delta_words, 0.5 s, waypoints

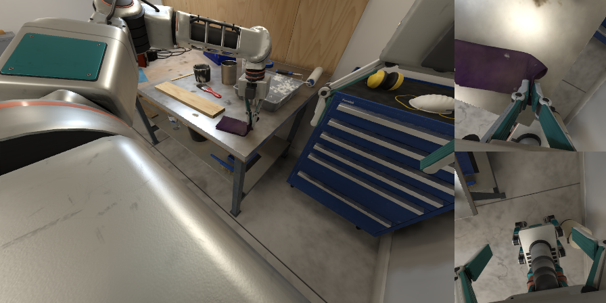R 226 176 183, 0 100 0, 75 0 -67, 144. L 102 382 520, 6 100 -2, 91 -6 -41, 7. Camera 1320, 0 74 68, 100 0 0

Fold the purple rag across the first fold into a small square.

R right 1 down 1 L left 77 up 27 away 33 tipnear 11 tipright 22 close 1
